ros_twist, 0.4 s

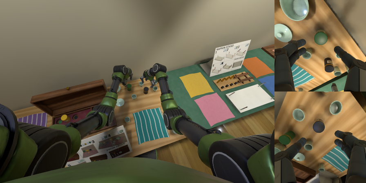R 639 -58 164, 0 0 -100, -42 -91 0, 68, tips 0 -43 145, 12 43 147, -12 43 147. L 671 116 137, 0 0 -100, 87 -50 0, 68, tips 0 43 145, 12 -42 146, -12 -42 146. Base. Head 3 60. Camera 102 4 963, 49 3 -87, 5 -100 0

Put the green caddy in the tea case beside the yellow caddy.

right_twist: {linear: {x: 0.007, y: 0.008, z: -0.191}, angular: {x: 0.00, y: 0.00, z: 0.00}}
right_gripper: {position: 0.068}
right_thumb: {thumb_x: 0.000, thumb_y: 0.000, thumb_z: 0.000}
right_index: {index_x: 0.000, index_y: 0.000, index_z: 0.000}
right_middle: {middle_x: 0.000, middle_y: 0.000, middle_z: 0.000}
left_twist: {linear: {x: 0.003, y: 0.000, z: -0.146}, angular: {x: 0.00, y: 0.00, z: 0.00}}
left_gripper: {position: 0.068}
left_thumb: {thumb_x: 0.000, thumb_y: 0.000, thumb_z: 0.000}
left_index: {index_x: 0.000, index_y: 0.000, index_z: 0.000}
left_middle: {middle_x: 0.000, middle_y: 0.000, middle_z: 0.000}
cmd_vel: {linear: {x: 0.000, y: 0.000}, angular: {z: 0.000}}
head: {pan: 0.00, tilt: 0.00}
